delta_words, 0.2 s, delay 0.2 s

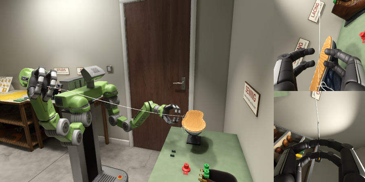R -290 99 519, 65 0 -76, 31 -91 26, 0, tips 18 -7 130, 18 5 131, -18 7 130, -18 -5 130. L 233 415 965, 65 0 -76, -26 94 -22, 23, tips 18 19 131, 18 -19 131, -18 -19 131, -18 19 131. Base. Camera 1444, -1 24 97, 100 5 0

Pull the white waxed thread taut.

R tipaway 0 open 1t500503498i500495497m500495497r500505497 L close 3t500497500i500502500m500502500r500497500 B500500500
